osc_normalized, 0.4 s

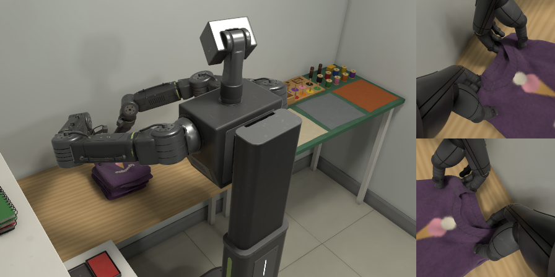R 531 106 83, -47 -1 -88, 81 39 -44, 20, tips 12 23 105, 17 55 106, 4 55 105, -10 55 102, -23 57 92. L 530 214 83, -47 7 -88, -75 49 44, 22, tips 13 -21 105, 18 -56 105, 3 -56 105, -11 -56 102, -23 -57 92. Base. Camera -729 779 1181, 60 -54 -59, -64 -76 3

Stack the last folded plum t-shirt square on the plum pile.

[0.052, 0.003, 0.016, 0.019, -0.031, -0.014, 0.21, 0.000, -0.030, -0.002, 0.000, 0.027, 0.000, -0.001, 0.032, 0.000, 0.000, 0.024, 0.000, 0.000, 0.033, 0.000, 0.054, -0.007, 0.015, -0.018, -0.034, 0.001, 0.17, 0.000, 0.034, 0.002, 0.000, -0.032, 0.000, 0.000, -0.032, 0.001, 0.000, -0.031, 0.000, 0.000, -0.033, 0.000, 0.000, 0.000, 0.000]
